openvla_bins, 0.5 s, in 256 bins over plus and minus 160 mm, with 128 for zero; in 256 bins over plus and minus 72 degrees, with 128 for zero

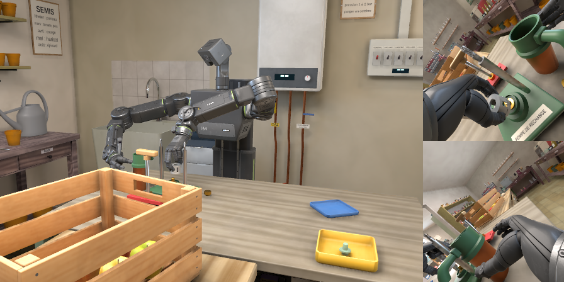R -319 97 1442, 88 16 -45, -47 17 -87, 75, tips 13 -5 104, 17 83 105, 3 83 105, -11 83 102, -23 82 89. L -133 95 1369, 10 99 10, 58 -14 80, 30, tips 13 -17 104, 20 -59 105, 5 -59 105, -9 -35 47, -18 -35 43. Base. Camera 1302, 1 -98 -20

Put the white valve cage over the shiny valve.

128 128 128 128 128 128 238 128 128 128 128 128 128 128 128 128 128 128 128 128 128 128 126 136 126 128 123 126 48 128 128 128 128 128 128 128 128 128 128 128 128 128 128 128 128 128 128
